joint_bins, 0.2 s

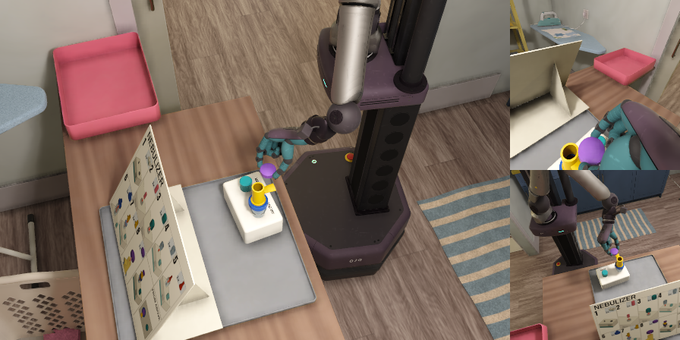R joints -66 29 6 109 117 -59 -5, 362 379 232, 41 35 -84, 65 -76 0, 22, tips 15 19 124, 15 69 125, 7 44 66, -10 42 58, -21 41 53. Torso joints 733. Base. Camera 488 1184 1345, -7 -58 -81, -99 13 -1

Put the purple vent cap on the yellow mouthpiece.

131 134 127 121 127 130 125 18 128 128 128 128 128 128 128 128 128 128 128 128 128 128 128 128 128 128 128
